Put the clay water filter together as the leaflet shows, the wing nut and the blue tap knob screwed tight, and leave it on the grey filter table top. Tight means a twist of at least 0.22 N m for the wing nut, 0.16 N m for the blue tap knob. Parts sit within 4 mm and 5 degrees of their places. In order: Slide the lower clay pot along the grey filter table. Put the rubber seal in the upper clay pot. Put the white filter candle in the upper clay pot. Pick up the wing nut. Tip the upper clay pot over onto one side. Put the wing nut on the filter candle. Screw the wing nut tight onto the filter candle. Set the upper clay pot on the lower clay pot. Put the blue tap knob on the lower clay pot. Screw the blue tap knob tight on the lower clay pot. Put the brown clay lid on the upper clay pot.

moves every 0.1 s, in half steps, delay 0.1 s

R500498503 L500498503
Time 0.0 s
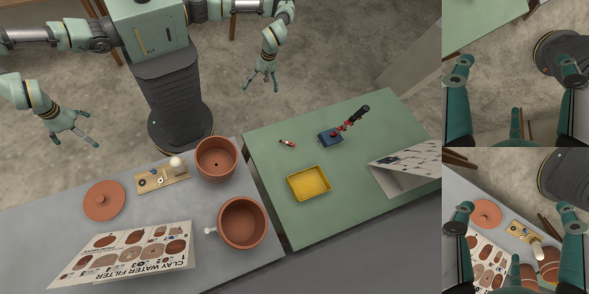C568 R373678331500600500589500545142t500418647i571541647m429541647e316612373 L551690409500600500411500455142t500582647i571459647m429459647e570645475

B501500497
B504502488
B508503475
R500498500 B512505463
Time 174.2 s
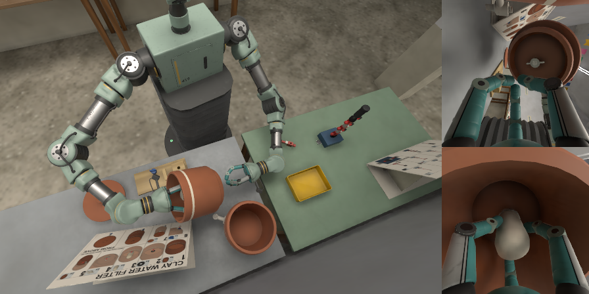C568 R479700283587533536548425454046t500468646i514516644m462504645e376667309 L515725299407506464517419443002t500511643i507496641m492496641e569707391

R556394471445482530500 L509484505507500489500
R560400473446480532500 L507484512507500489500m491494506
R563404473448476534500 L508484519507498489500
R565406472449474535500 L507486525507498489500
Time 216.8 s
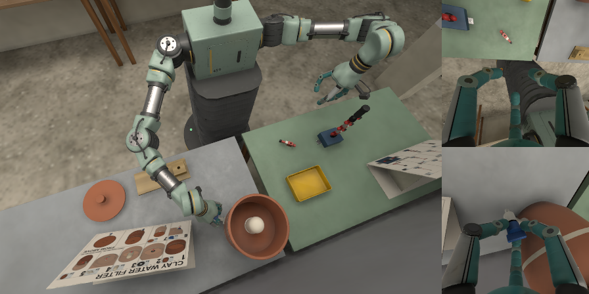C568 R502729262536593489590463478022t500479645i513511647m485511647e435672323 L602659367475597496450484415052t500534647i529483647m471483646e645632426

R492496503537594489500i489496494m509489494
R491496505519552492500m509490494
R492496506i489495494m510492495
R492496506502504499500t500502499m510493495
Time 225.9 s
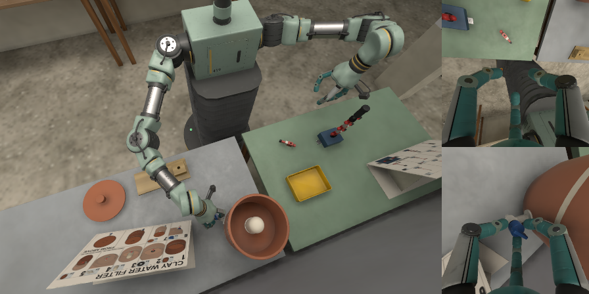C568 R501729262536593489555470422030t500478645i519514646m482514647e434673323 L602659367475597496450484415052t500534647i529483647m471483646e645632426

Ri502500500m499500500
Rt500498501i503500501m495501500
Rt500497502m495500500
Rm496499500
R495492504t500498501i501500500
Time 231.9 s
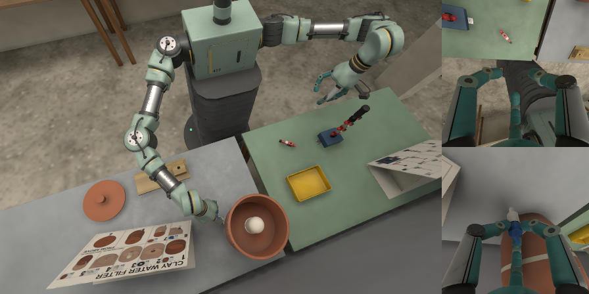C568 R501729263535593489592468524023t500482646i514511646m481514648e434669322 L602659367475597496450483415052t500534647i529483647m471483646e645632426

R500496503554640481500t500506498i490496495m515489491
R500498503552632482500t500504499i494498497m510493495
R500498503537594489500t500501499i498499499m503498499
R497498502521552494500t500499500i500501500m498501501
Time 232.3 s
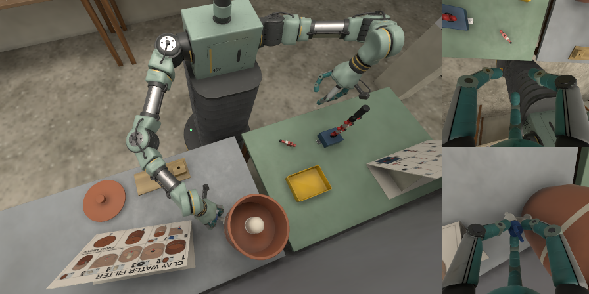C568 R501729262536593489573465441022t500482646i516511647m483508646e435673323 L602659367475597496450483415052t500534647i529483647m471483646e645632426

Rt500498500i501501500m497502501
R497498502t500497500i502502500m496502501
Rt500496500i503502500m495502500
Rt500495500i505503499m496503499
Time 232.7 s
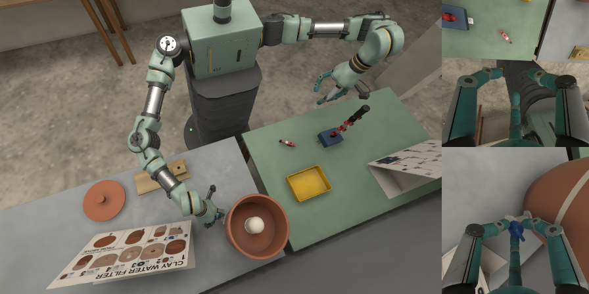C568 R501729262535593489556470423027t500480646i518512647m481510647e435674323 L602659367475597496450483415052t500534647i529483647m471483646e645632426

Rt500496500i504501499
Rm499502500
Rt500498500i501500500
hold
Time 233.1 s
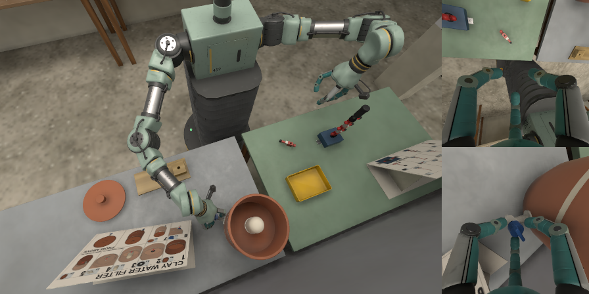C568 R501729262536593489557469423037t500474646i523513646m477513647e435674323 L602659367475597496450483415052t500534647i529483647m471483646e645632426

hold
R495486504
R489474506
R487464505
R485464507497492500500
R489474506482458504500
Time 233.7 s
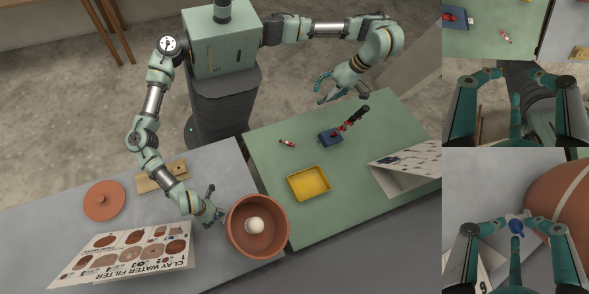C568 R500726263536593489557469423037t500474646i523514646m477513647e433672323 L602659367475597496450484415052t500534647i529483647m471483646e645632426

R492486503469418509500
R497494502454386513500
R498496501451374515500
R500496503448370515500
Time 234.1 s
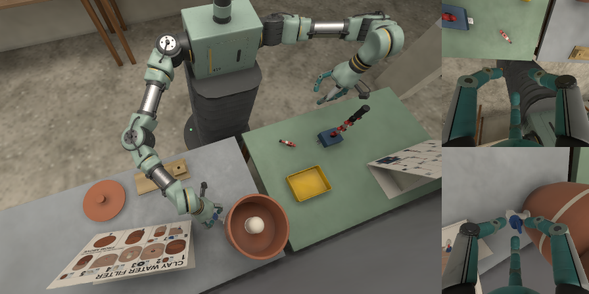C568 R499723263536593489581463454037t500474646i523514646m477513647e431669323 L602659367475597496450484415052t500534647i529483647m471483646e645632426

R500496503450370517500
R498496501450370514500
R498498501450370514500
R498498501450370514500
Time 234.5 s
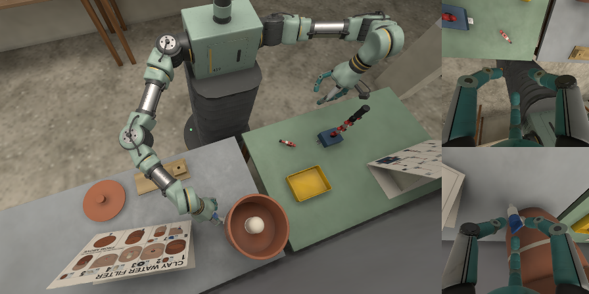C568 R499723263536593489589470533037t500474646i523514646m477513647e431666323 L602659367475597496450484415052t500534647i529483647m471483646e645632426

R498496501448370515500
R498496501448370515500
R498498504448370515500
R498498504448370515500
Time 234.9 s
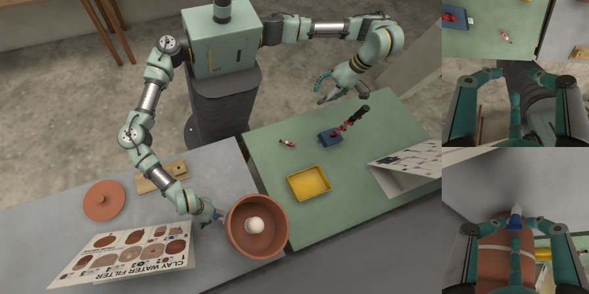C568 R499723263536593489542494591037t500474646i523514646m477513647e431664322 L602659367475597496450484415052t500534647i529483647m471483646e645632426

R498496504448370515500
R498498501450370517500
R500496503448370515500
R498498501448370515500
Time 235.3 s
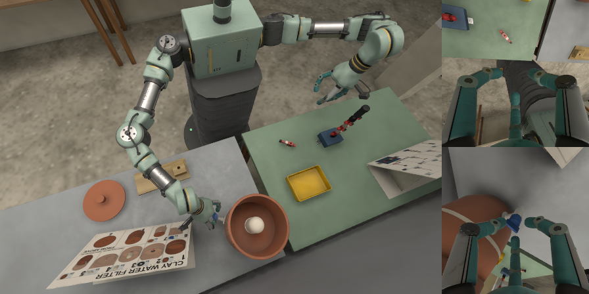C568 R499723263536593489468523592037t500474646i523514646m477513647e430662322 L602659367475597496450484415052t500534647i529483647m471483646e645632426

R500496503450370514500
R498498501450370517500
R501500502453376514500
R506516501465410510500
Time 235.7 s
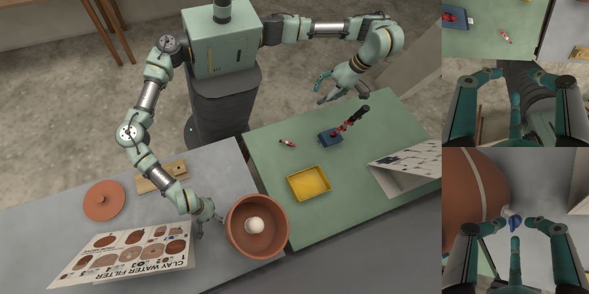C568 R499723263536593489414537535037t500474646i523514646m477513647e430660322 L602659367475597496450484415052t500534647i529483647m471483646e645632426

R512530499
R512534499
R510526500
hold
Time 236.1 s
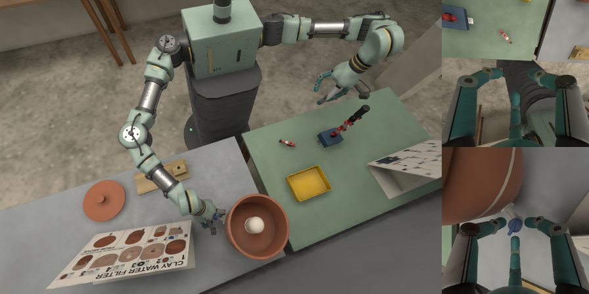C568 R500727263536593489407536493037t500474646i523514646m477513647e433662322 L602659367475597496450483415052t500534647i529483647m471483646e645632426

hold
R498498501
Rt500503501i497498501m504498500
Rt500504501m505498500
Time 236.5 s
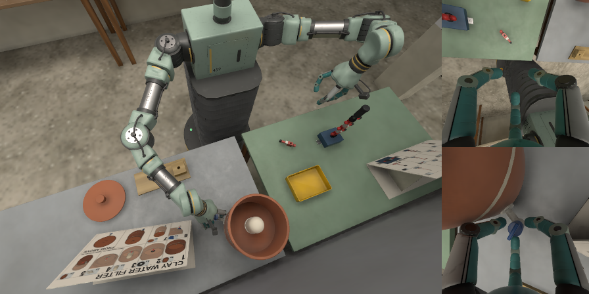C568 R501729262536593489407536493037t500474646i523514646m477513647e434663322 L602659367475597496450484415052t500534647i529483647m471483646e645632426

Rt500504500i496497500m505497500
Rt500506500i495496500m505497500
Rt500506500i495497500m505497500
Ri495497500m505497500
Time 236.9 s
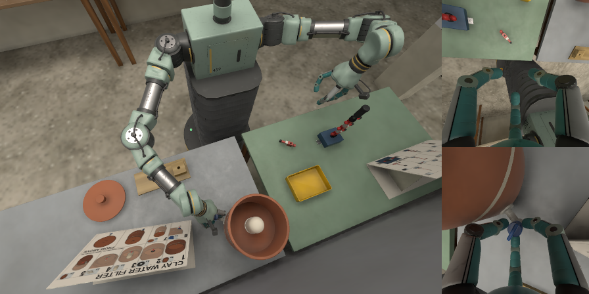C568 R501729262536593489407536493026t500479647i518510647m482510647e434663322 L602659367475597496450484415052t500534647i529483647m471483646e645632426

Rt500502499i498499499m502499499
Rt500505498i494496497m505497497
Rt500508496i490494495m509495495
Rt500511495i487493493m512493493
Rm511494494
Ri488494494
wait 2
R497496502516542495500
R498496501533584490500
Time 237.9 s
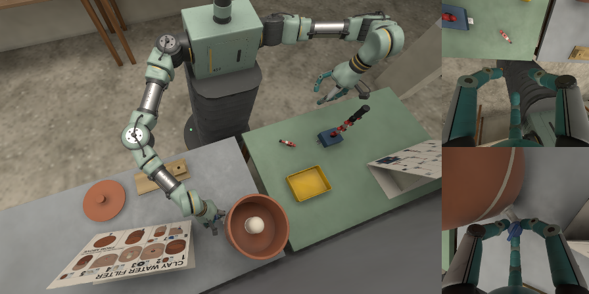C568 R501729262536593489407535493021t500481647i516509647m485509646e434663321 L602659367475597496450484415052t500534647i529483647m471483646e645632426

R498496501546618487500
R498496501550628486500
R497496502552630485500t500507497i492497497m507494497
R498496504550632483500i492498497
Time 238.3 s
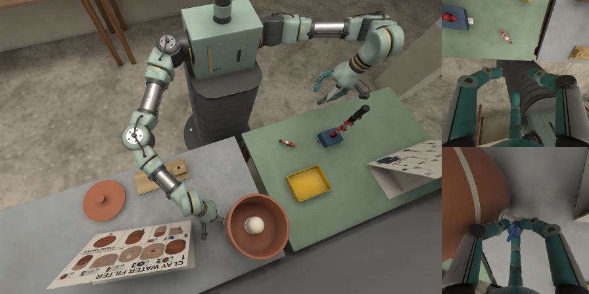C568 R501729262536593489421536550021t500481647i516508646m485510646e434664322 L602659367475597496450483415052t500534647i529483647m471483646e645632426

R498498504550630483500
R500498503550630483500m508493495
R500498503550630483500
R500498503552632485500i493500498m509492494
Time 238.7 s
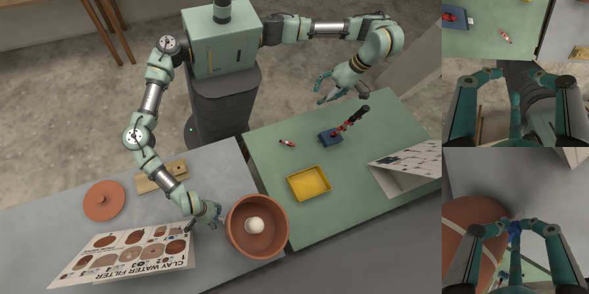C568 R501729262536593489483518597021t500481647i516507646m483510648e434666322 L601659367475597496450484415052t500534647i529483647m471483646e645632426

R501498502552632485500
R501496502550630483500
R501496502550630483500i491500497m511490493
R500496503550630483500t500506497i489499496m511488492
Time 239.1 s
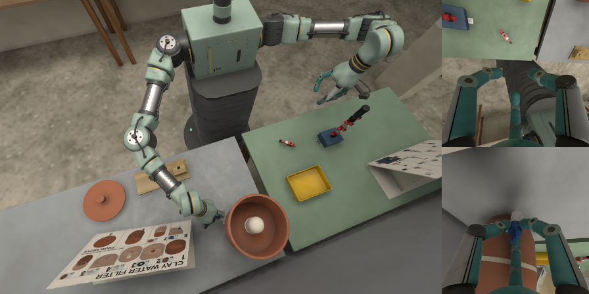C568 R501729262535593489556488582021t500483646i516508646m483512648e434667322 L602659367475597496450484415052t500534647i529483647m471483646e645632426

R501496502550632483500t500506498i488499496m511487492
R501498502550632483500m511486492
R501498502550630483500
R500498500550630483500
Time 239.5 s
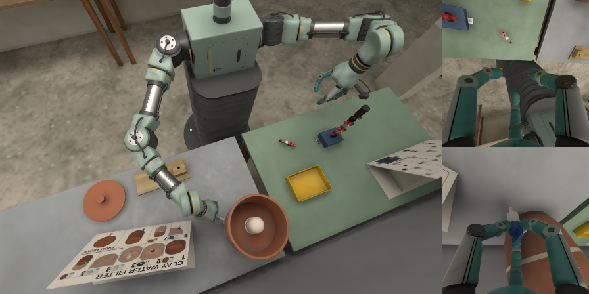C568 R501729262535593489593467515021t500483645i515509647m484512648e434670323 L602659367475597496450483415052t500534647i529483647m471483646e645632426

R500500500550630483500
R500500500549624485500t500505498i491498496m509491494
R498500501534590488500t500502500i497499499m503497499
Rt500499500i500500499m499502501
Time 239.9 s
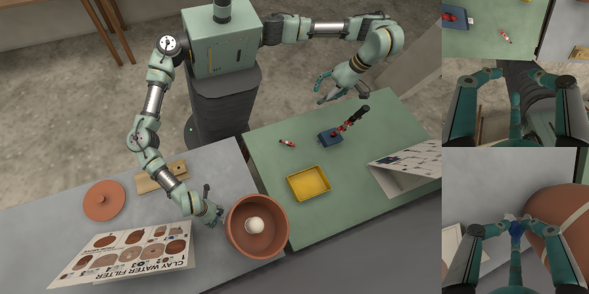C568 R501729262535593489572466439021t500482646i516510647m483510647e435672323 L602659367475597496450483415052t500534647i529483647m471483646e645632426

R497498500t500498500i501501500m498503501
Rt500497499i502502499m497503500
Rt500496500i503503500m496503500
Rt500493500i506504499m495502499
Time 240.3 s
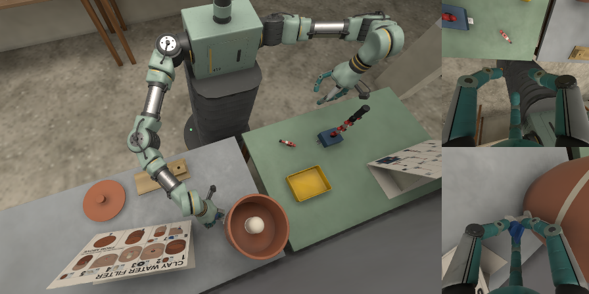C568 R501729262536593489556470423026t500480646i518510647m482512648e435673323 L602659367475597496450484415052t500534647i529483647m471483646e645632426

Rt500494501i505503500
Rt500497501i503501500
Rm499499500
hold
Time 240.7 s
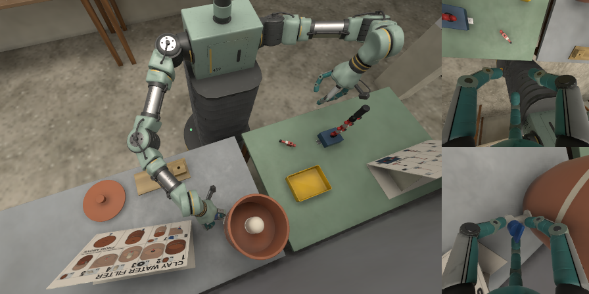C568 R501729262536593489556469423037t500474647i523513647m477514647e435673323 L602659367475597496450483415052t500534647i529483647m471483646e645632426

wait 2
R494486505
R489474506
R487464505
R488464507497494500500
R489474506484458505500
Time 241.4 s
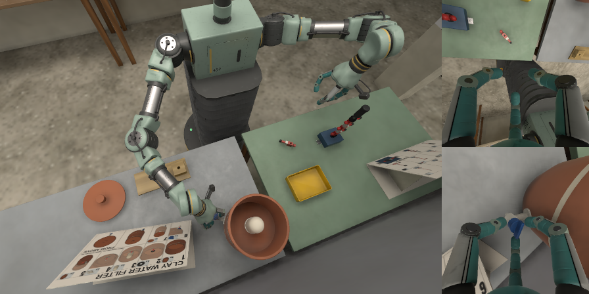C568 R500726262536593489556469423037t500474647i523513647m477513647e433671323 L602659367475597496450484415052t500534647i529483647m471483646e645632426

R492484503467416510500
R497494502454384513500
R498496501450372514500
R500498503448368515500
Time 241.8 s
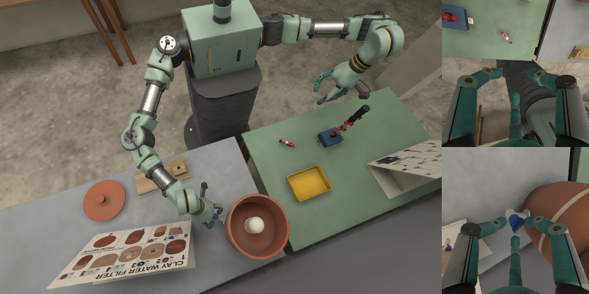C568 R499723263536593489581463454037t500474647i523513647m477513647e431668323 L602659367475597496450483415052t500534647i529483647m471483646e645632426

R498496501448368515500
R498498504448368515500
R497498502448368515500
R498496501448368515500
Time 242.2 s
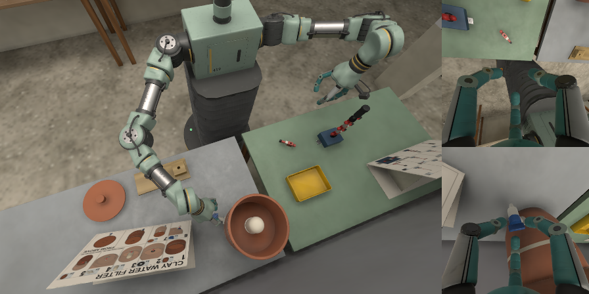C568 R499723263536593489589469534037t500474647i523513647m477513647e431666323 L602659367475597496450484415052t500534647i529483647m471483646e645632426

R498496501448368515500
R500498503448368515500
R500498503448368515500
R498496501447368516500
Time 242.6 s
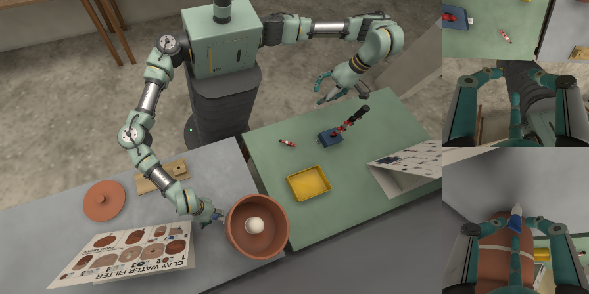C568 R499723263536593489539495592037t500474647i523513647m477513647e431664322 L602659367475597496450484415052t500534647i529483647m471483646e645632426

R497498502447368516500
R497496502448366515500
R498498504448366515500
R500496503448368515500
